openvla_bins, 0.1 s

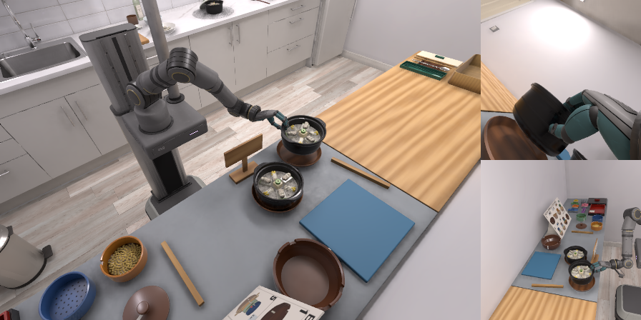R 171 -128 968, 70 70 13, 46 -30 -83, 13, tips 14 30 104, 18 57 105, 4 54 105. Base. Camera 727, -5 -69 -72

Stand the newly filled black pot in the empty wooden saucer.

128 133 133 128 127 129 0 128 128 128 128 128 128 128 128 128 128 128 128
